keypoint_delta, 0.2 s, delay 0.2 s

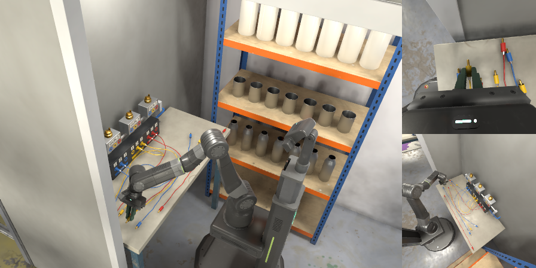R -268 1393 996, -18 93 -33, -88 0 48, 12. Base. Camera 2256, 3 66 75, 100 -4 0

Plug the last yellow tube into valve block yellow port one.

R509483538481499509503499501 B500500500
